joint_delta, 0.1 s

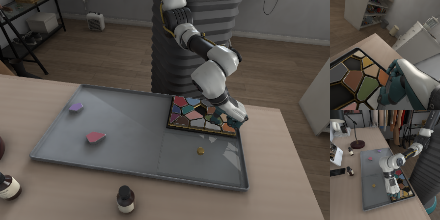R joints 20 -4 78 29 -81 -65, 488 -101 38, 0 0 -100, 41 91 0, 26, tips 16 18 107, 16 76 108, 6 43 72, -10 41 63, -22 39 58. Torso joints 429. Base. Camera 828 -485 544, -65 29 -70, 36 93 5

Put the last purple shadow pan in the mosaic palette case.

R456546581540472525499t500500500i500500500m500500501r500500502l500500502 B500500500
